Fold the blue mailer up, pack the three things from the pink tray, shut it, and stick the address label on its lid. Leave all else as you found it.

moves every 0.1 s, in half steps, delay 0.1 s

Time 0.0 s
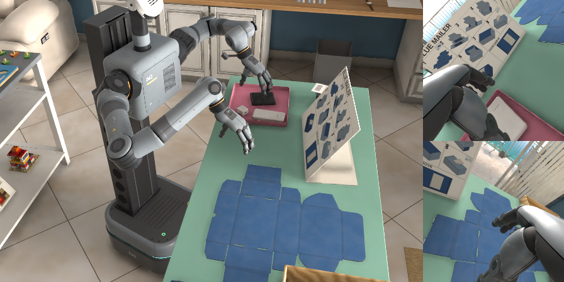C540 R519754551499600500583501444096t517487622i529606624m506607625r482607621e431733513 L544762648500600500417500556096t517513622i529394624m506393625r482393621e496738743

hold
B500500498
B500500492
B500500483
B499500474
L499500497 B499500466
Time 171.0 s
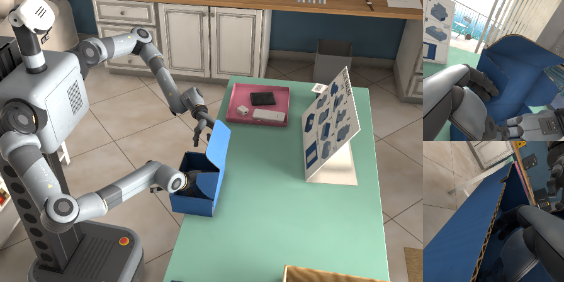C540 R487800531543590496524493597066t512505623i527587624m506588624r487541566e393740458 L493768562477547415404504528055t517489623i527419625m506417625r487460566e425718672

R490450496t505527497i499485500m500486498r500500497 L493500538511488493500i501488499
R477410503t504532494i499481498m500484497 L488496547513484489500i501490499
R459400510500504500500t503526493i499483497m500485496r500500497 L484492549515484488500
R453414516505522503500t499486503i500504501m500504502r500500503 L487490548516484489500i500501500
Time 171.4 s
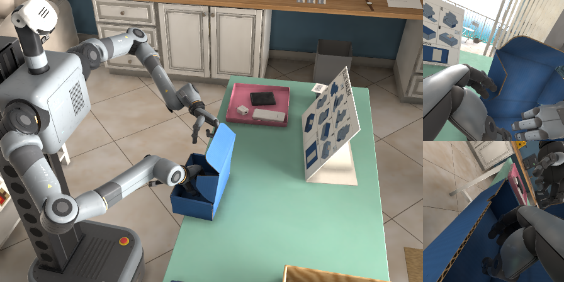C540 R484790531541591495524494597026t517531621i526573624m506573623r487541563e392736455 L493768569486554417402507521071t517496623i528407624m506411625r487460566e417721677

R512528496500498500500 L504502486495504504500i500504500
hold
R525536490
Rt500497500m500501500
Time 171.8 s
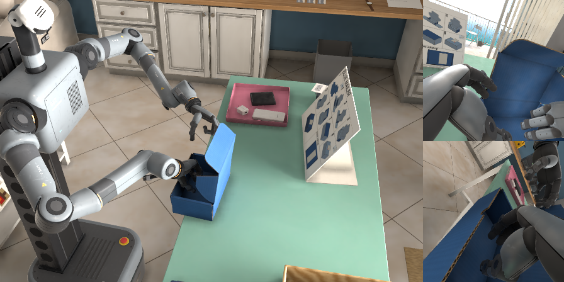C540 R483788531541591495525494597040t517519624i526576625m506576624r487541566e391735454 L492767570488555417402508520071t517496623i528409624m506410624r487460566e415721678

L492496502
R489488503 L492494505502500497500
R483470501498498499500 L493492512505496496500
R472450507502506501500 L488488523509492494500
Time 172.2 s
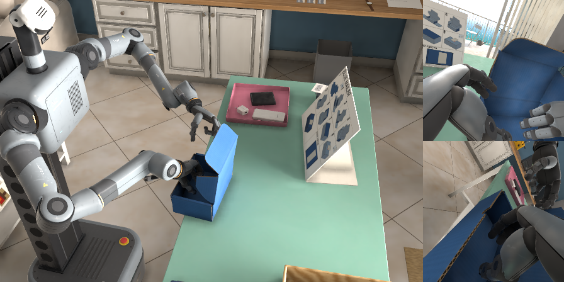C540 R482787531541591495524494597044t516517624i526577625m506577624r487541566e391735454 L492767571488555418402508520070t517497623i528410624m506410625r487460566e415721678

R461434514506526506500 L487486537512490491500
R458440523513550510500 L490486548515488491500
R467466527519572514500 L496488549518488490500
R478488529526586518500 L503490549521490492500
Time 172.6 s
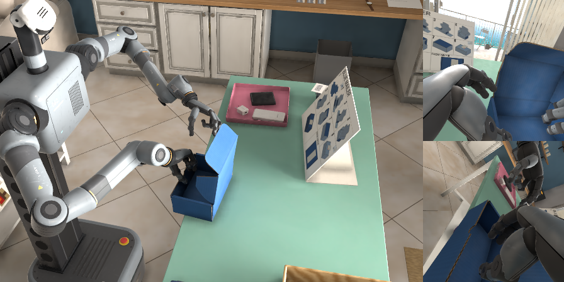C540 R475775534536593492542491590044t516517624i526577625m506577624r487541566e387736452 L490764578497563422402512513070t517497623i528410624m506410625r487460566e407720682

R482496529528592519500 L508488545526494492500
R481496528526594518500 L511486544529498494500
R476496528525594517500 L511484540531502495500
R477504526525590517500 L513486536533506497500
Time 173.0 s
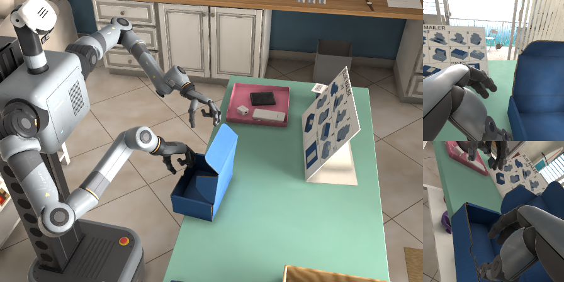C540 R470773540518598493590487542044t516517624i526577625m506577624r487541566e386753464 L492762589505576435402516511070t517497623i528410624m506410625r487460566e404709685

R484522523523580516500 L517486534534508498500
R491546518516562512500 L520484533536508499500
R498566511507532507500 L518484532536508499500
R503576502501510503500 L517486529535510500500
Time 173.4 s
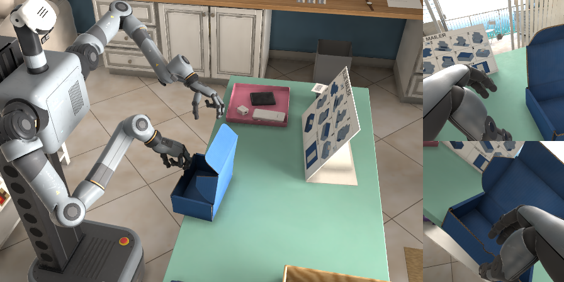C540 R466777545505600503599495484044t516517624i526577625m506577624r487541566e386763481 L496759597504590456403514520070t517497623i528410624m506410625r487460566e407692682

R506574499 L517486527537510501500
R504560498 L512488522531508500500
R501532498 L506494513516504500500
R500512500
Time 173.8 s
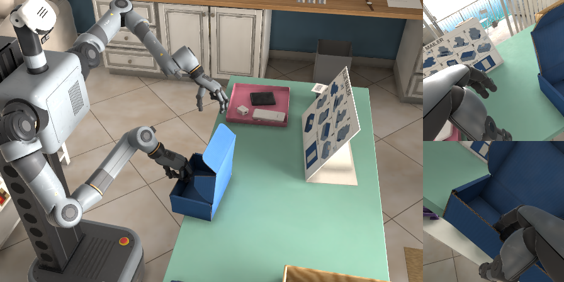C540 R467791545504600504598496479044t516517624i526577625m506577624r487541566e382766482 L499756604502598479405508529070t517497623i528410624m506410625r487460566e409690681

hold
Rr500500501
hold
Rr500499501
R497498501e503498495 L498498499
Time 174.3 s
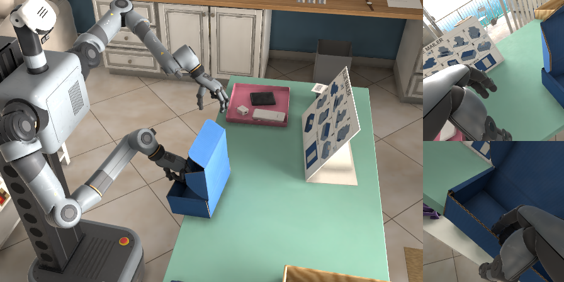C540 R467793545504600503598496480044t516517624i526577625m506577624r487540566e382766482 L499756605501598481405507530070t517497623i528410624m506410625r487460566e410690681

R494496501 L496496500
L496496500
hold
R498500499
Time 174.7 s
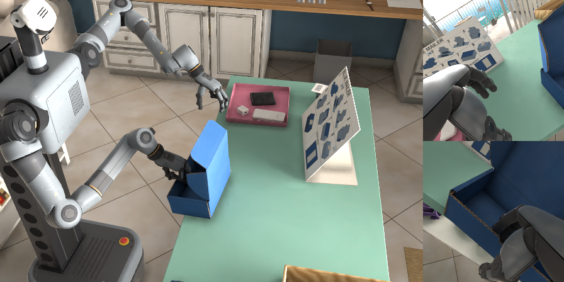C540 R466792545504600503598496480044t516517624i526577625m506577624r487540567e382766482 L498756605501598481405507530070t517497623i528410624m506410625r487460566e409690681

hold
R500500500t500501500i500498500m500499500r500501500
R500500500500506500500t500505500i499494500m500495500
R500498500500512500500
R500496500500514500500t500505500i499494500m500495500
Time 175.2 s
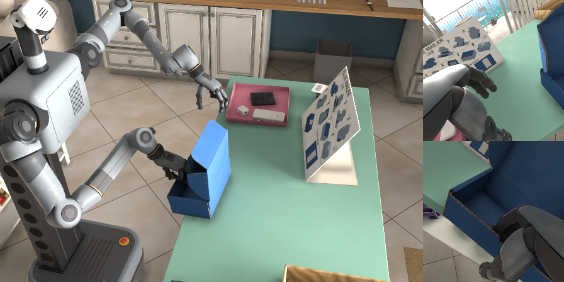C540 R466792545504600503597496477038t516519624i526573625m506574624r487541567e382766482 L498756605501598481405507530070t517497623i528410624m506410625r487460566e409690681

R499496502500516500500t500504500i499494500m500495500
R499498502500512500500t500504500i499493500m500495500
Rt500504500i499493500m500495500
Rt500505500i500499499m500495500
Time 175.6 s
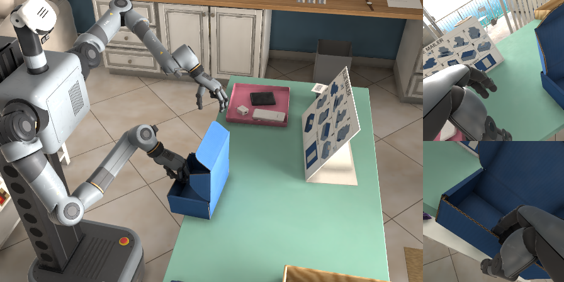C540 R466791545505600503595496468027t517524624i525567625m506568624r487541567e383767485 L498756605501598481405507530070t517497623i528410624m506410625r487460566e409690681

Rt500505500m500495500
Rt500505500m500495500
Rt500505500m500501500
R498488499500496500500t500505500i500501500m500502500
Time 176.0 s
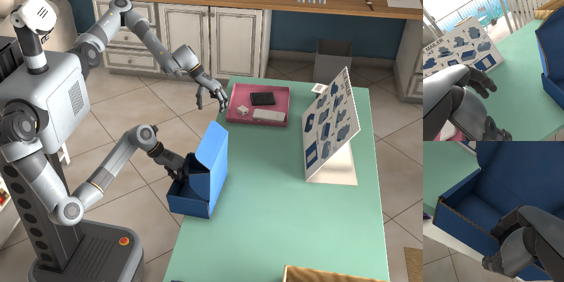C540 R466791545505600503595496468018t517530624i525566624m506562625r487541567e383767485 L498756605501598481405507530070t517497623i528410624m506410625r487460566e409690681

R498470499500488500500t500505500
R501458498500484500500t500505500
R501456498500484500500t500505500
R500470500500488500500t500505500i500501501
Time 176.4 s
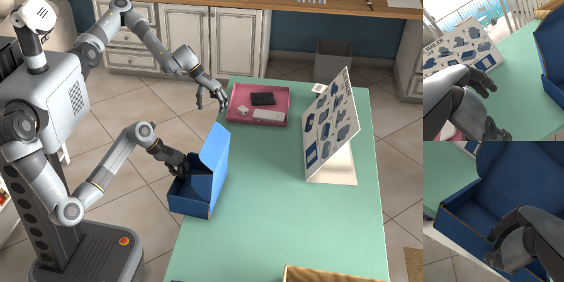C540 R466785545504600503597496476014t517536624i525567624m506565625r487541567e384766484 L498756605501598481405507530070t517497623i528410624m506410625r487460566e409690681

R500486500t500505500
Rt500502499i500499500m500498499
Rt501510496i499493498m500493498r500500498
Rt500502500i500495500m500497500r500499500
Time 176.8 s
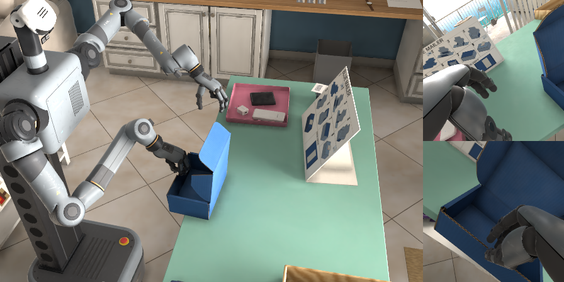C540 R466782545504600503598496480009t517541624i525568625m506564625r487541567e385765483 L498756605501598481405507530070t517497623i528410624m506410625r487460566e409690681

Ri500496500m500496501
Ri500497501m500497501r500500501
Rt500495501i500496500m500498500
R504500498500508500500t500487500i500502500m500505500
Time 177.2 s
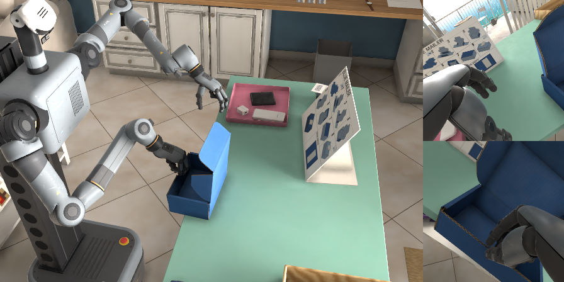C540 R466782545504600503598496480001t517543624i525561625m506558625r487540567e385765483 L498756605501598481405507530070t517497623i528410624m506410625r487460566e409690681

R510502492500516500500t500484500i501508500m500510500e507498507
R511512490500514500500i501508500
R508528495t500493500
R503538499500502500500
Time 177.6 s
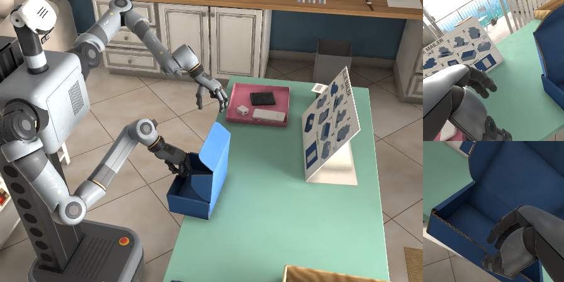C540 R468783544505600503596496472022t517528624i525567625m506567625r487540567e386765484 L498756605502598481405507530070t517497623i528410624m506410625r487460566e409690681

R501538498
R501528498
hold
hold
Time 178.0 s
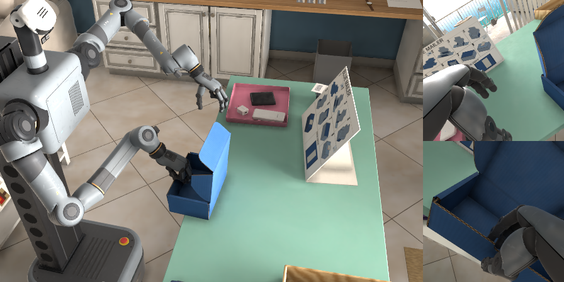C540 R468790543505600503596496471026t517526624i525568625m506568625r487540567e384766484 L498756605501598481405507530070t517497623i528410624m506410625r487460566e409690681

hold
Rt500505500i500496500m500496500
Rt500506500i499495500m500495500
Rt500506500i499494500m500495500
Rt500505500i499494500m500495500
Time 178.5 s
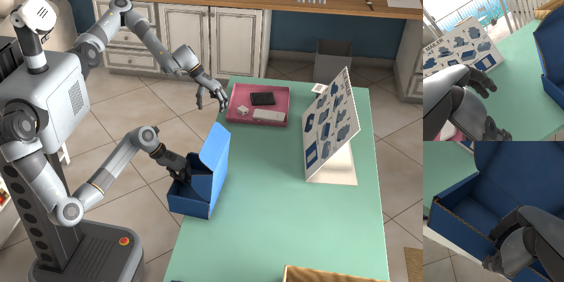C540 R468791544505600503596496471018t517530624i525564625m506564625r487540567e384766484 L498756605501598481405507530070t517497623i528410624m506410625r487460566e409690681

Rt500505500i499494500m500495500
Rt500505500i499494500m500495500
Rt500505500i499494500m500494500
Rt500500499i499494500m500494500
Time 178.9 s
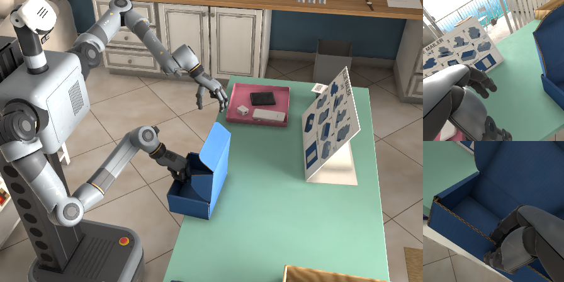C540 R468791544505600503596496471006t517536624i524557625m506558625r487540567e384766484 L498756605501598481405507530070t517497623i528410624m506410625r487460566e409690681

Rt500498500m500494500
Rt501509497i500495498m500497498r500500499
Rt502522492i499491495m500494495r500500497
Rt504532486i499487494m500490493
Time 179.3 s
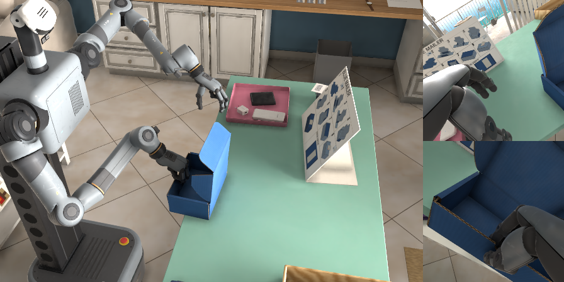C540 R468791543505600503596496471000t517537623i524553625m506553624r487540566e384766484 L498756605501598481405507530070t517497623i528410624m506410625r487460566e409690681

Ri499486493m500488493r500500497
R498494499501500498500i499485493r500500497
R494472501498500492500r500500497
R488452504497500486500r500500497
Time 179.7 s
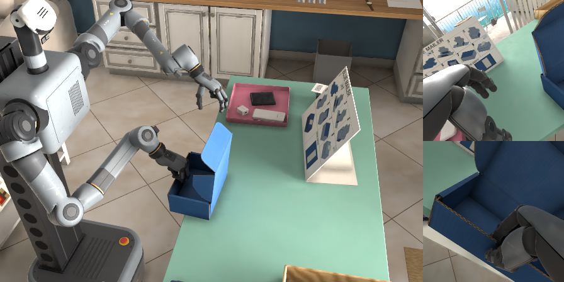C540 R468790543506600503596495471000t516540623i524553624m506553624r487540562e383766484 L498756605501598481405507530070t517497623i528410624m506410625r487460566e409690681

R485444505495500485500r500500497e507494493
R486450503496500488500
R493472500498500492500t505526487i499483492r500501497
R497492501
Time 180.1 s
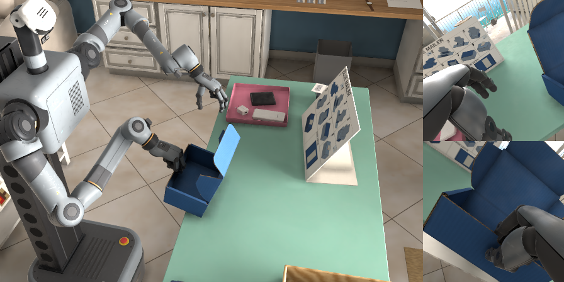C540 R466779544516599500595485472000t516541622i524555625m506554624r487541559e384765482 L498756605501598481405507530070t517497623i528410624m506410625r487460566e409690681

R500500500
Rt504525488m500486492r500501499
R500496500 L500496500
R500486500e502486501 L500486500e500484500
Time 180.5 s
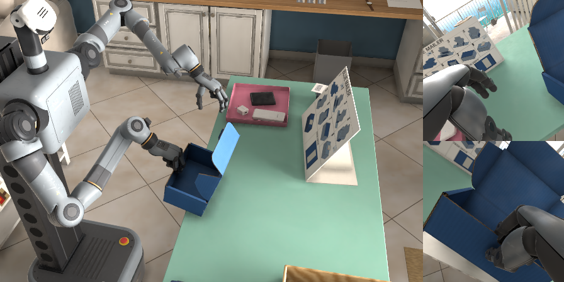C540 R466779544516599500595485472000t517541622i524555625m506554624r487542557e384765482 L498756605501598481405507530070t517497623i528410624m506410625r487460566e409690681

R500470500e500468500 L498470499e500466500
R500456500e500456500 L498456499e500456500
R498450499e502454501 L497450501e498452499
R498448499e503456502 L499450502e498454499
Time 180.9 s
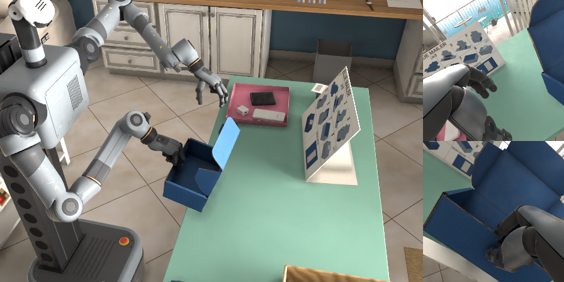C540 R466773544516599500595485472000t517541622i524555625m506554624r486542556e384760482 L498750605502598481405507530070t517497623i528410624m506410625r487460566e409683681

R500456500e502458501 L500458500e500458500
R500472500e498462499 L500472500e503468499
hold
hold
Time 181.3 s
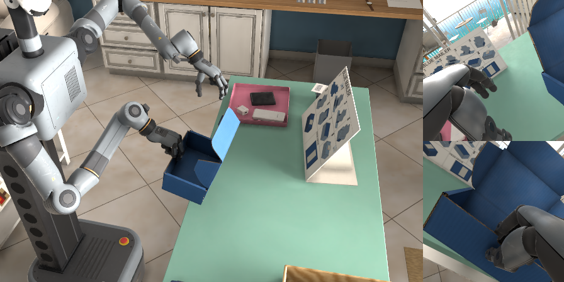C540 R466764544516599500595485472000t517541622i524555625m506554624r486542556e384751482 L498741605501598481405507530070t517497623i528410624m506410625r487460566e409675681

hold
hold
hold
B500500501
B500500506
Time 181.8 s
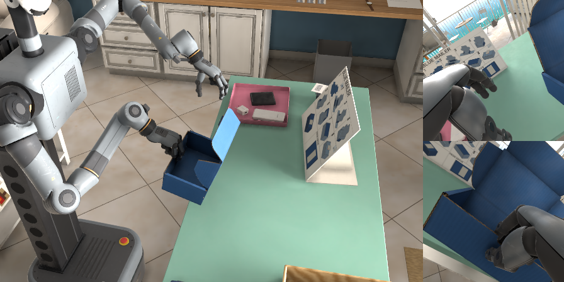C540 R466764544516599500595485472000t517541622i524555625m506554624r486542556e384750482 L498741605501598481405507530070t517497623i528410624m506410625r487460566e409674681

B500500515
B500500526
R500498504 L498500503 B500500536
B500500544
